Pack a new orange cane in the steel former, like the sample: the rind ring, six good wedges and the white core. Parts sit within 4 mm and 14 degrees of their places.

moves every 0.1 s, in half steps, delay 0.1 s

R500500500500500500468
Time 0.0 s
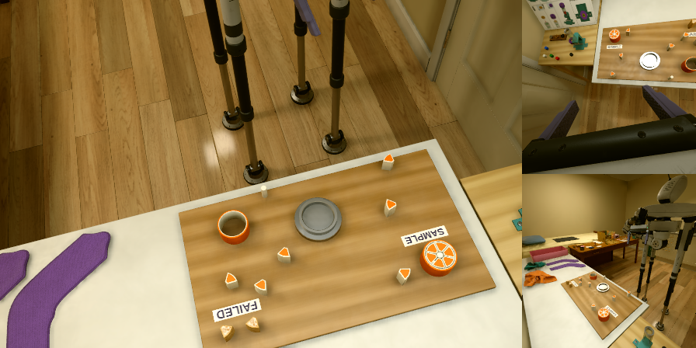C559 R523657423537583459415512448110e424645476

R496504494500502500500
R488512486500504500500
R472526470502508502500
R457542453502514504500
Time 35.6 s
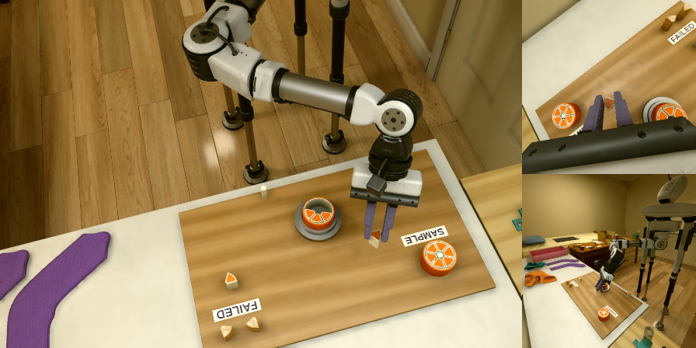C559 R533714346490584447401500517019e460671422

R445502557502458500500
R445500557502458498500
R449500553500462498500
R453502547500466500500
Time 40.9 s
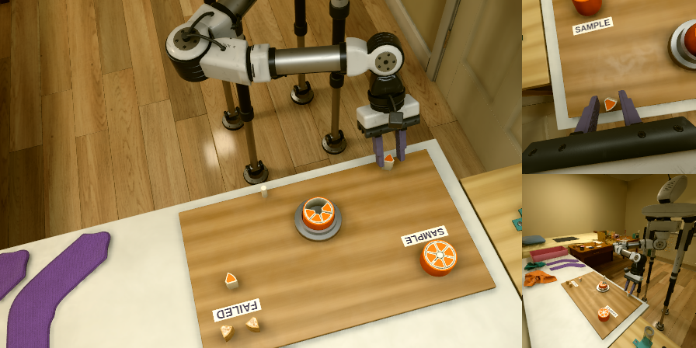C559 R548729394512590459404500472034e452681430

hold
R500500500500500500485
hold
hold
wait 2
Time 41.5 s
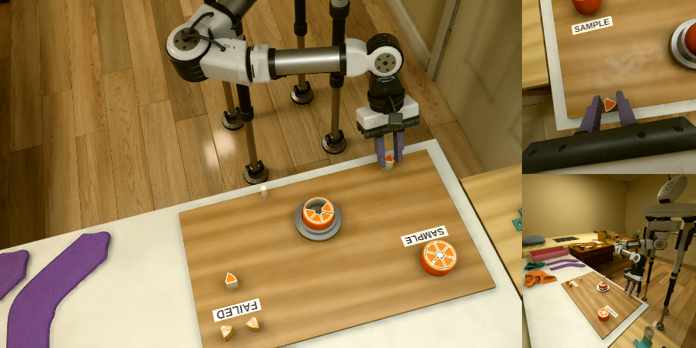C559 R548729393512590459404500472022e452681430

hold
R500498500
R500488500
R500474500
R498452498
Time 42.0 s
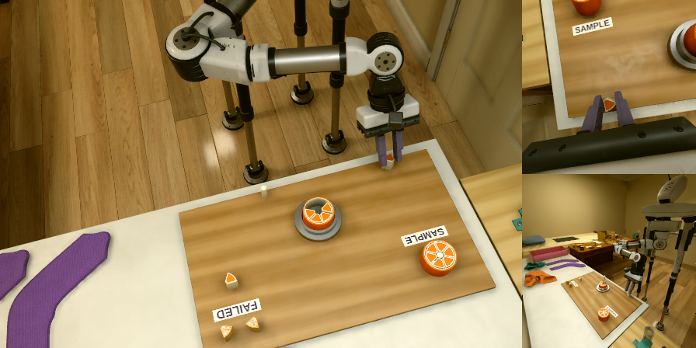C559 R548728393512590459404500472021e452681430

R494436496
R480438486
R462454475
R439474459
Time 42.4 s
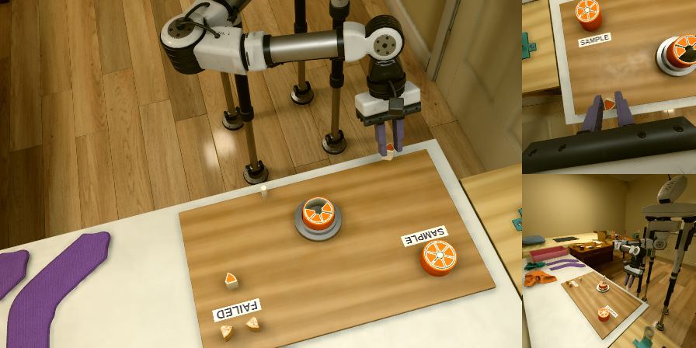C559 R546716392512590458404500472021e451675430

R423490447
R411498441
R409500441
R409500441
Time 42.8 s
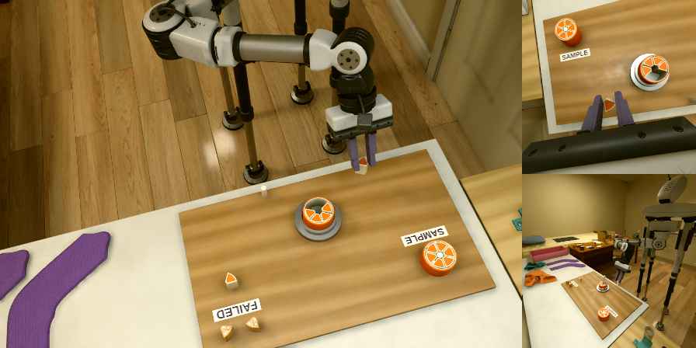C559 R530714381512590459404500472021e442674439

R413500443500502500500
R417502447
R429504453
R448510467
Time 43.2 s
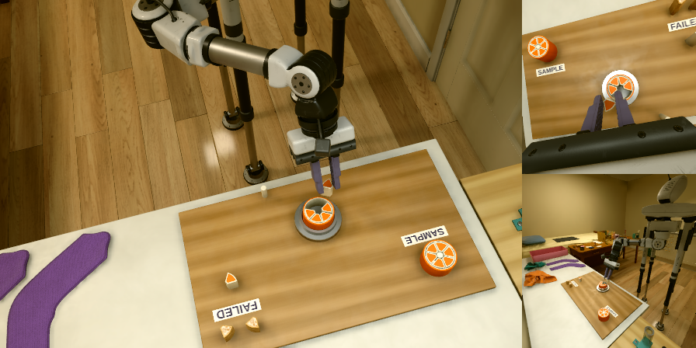C559 R513714370512590459404500473021e435675447

R470512482
R488510492
hold
hold
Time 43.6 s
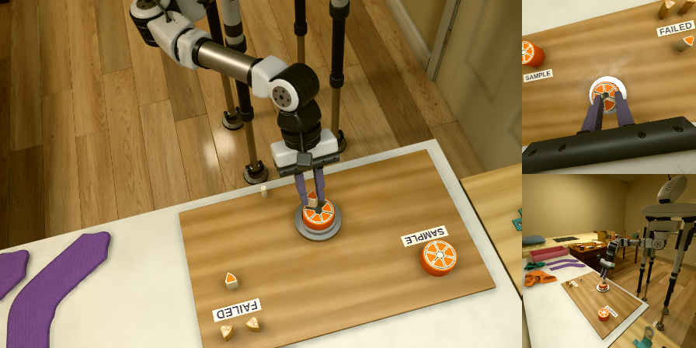C559 R507716366512590459404500473021e434676450

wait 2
R500504500500500500496
R500508500500502500509
R500514500
R502518500
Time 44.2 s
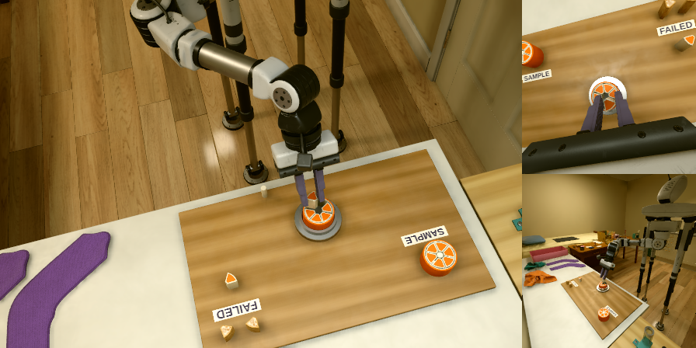C559 R507717366511590458403500474021e434676450

R500524500500498500500
R500530500
R498530500500496500500
R498524502500494500500
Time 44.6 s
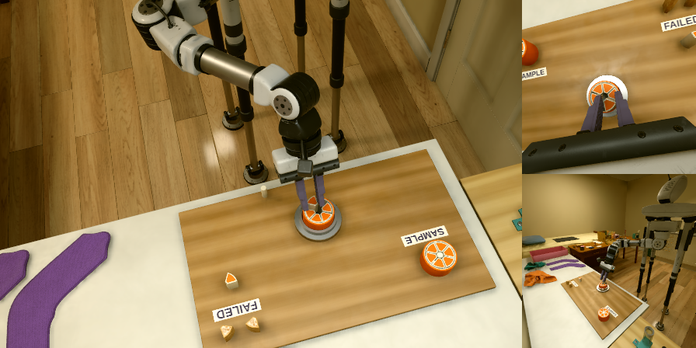C559 R508722366512590459404500473022e434679450

R496514500
R498504500
hold
hold
hold
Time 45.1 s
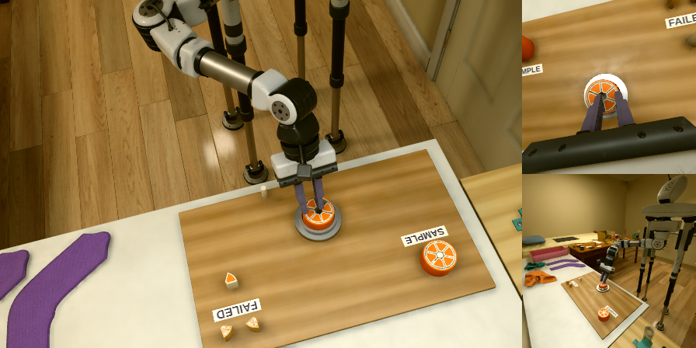C559 R507725366513590459404500471022e433680451

hold
R500500500500500500510
hold
hold
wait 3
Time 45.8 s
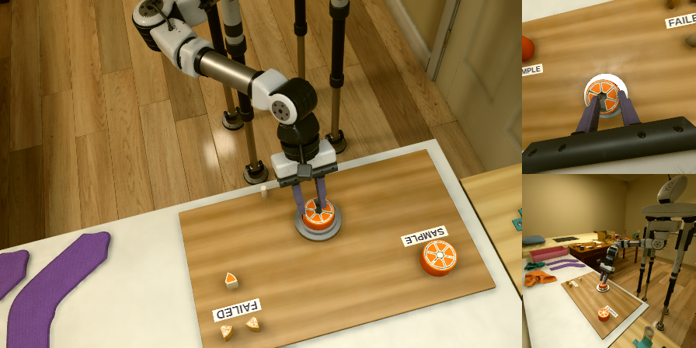C559 R507725366513590459404500471032e433680451

R498496500
R496486496
R484482486498506502500
R466486470498514502500
R445494451496522500500
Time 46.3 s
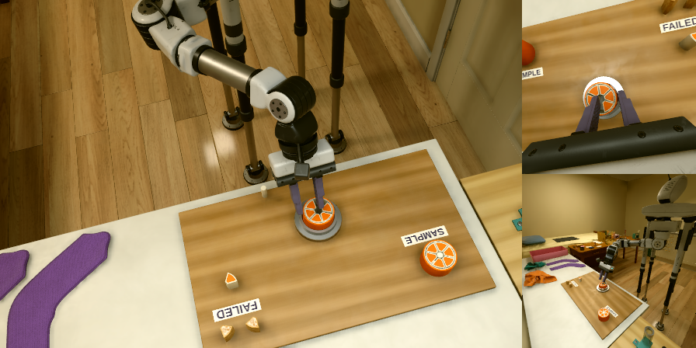C559 R505722364511590458404499473032e433679451

R429498435494526500500
R419502429492530502500
R415502427492532502500
R415500427490532500500
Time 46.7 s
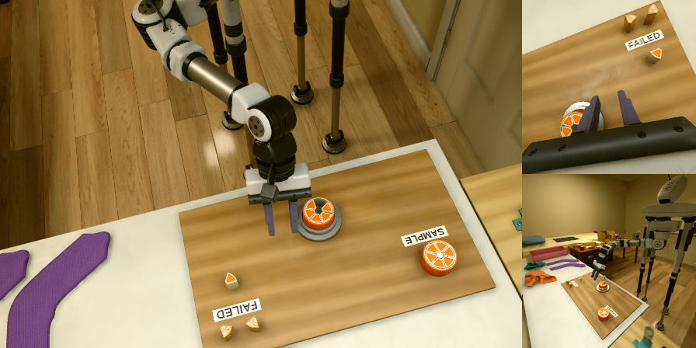C559 R491722351502588453400498492032e434678450

R417500425490532500500
R419502429490530500500
R425502435492528500500
R443506451494522500500
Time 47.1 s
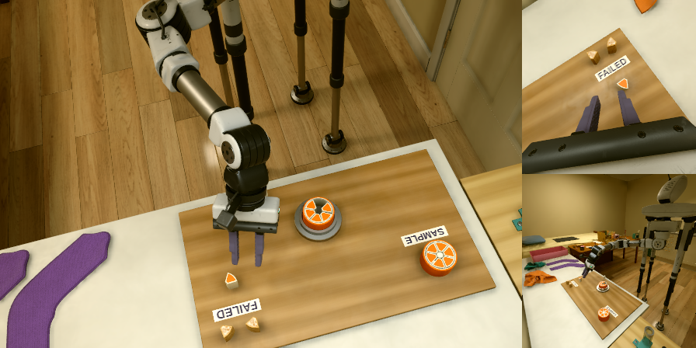C559 R474723336492586449401499513032e436679447

R464512470496514500500
R486514486
R494508494
hold
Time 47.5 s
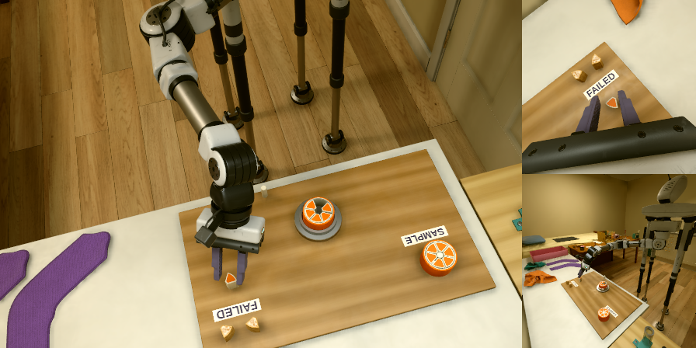C559 R468725331488585448402500522032e438680444

hold
hold
R500508500
R500516500
R500520500498500500500
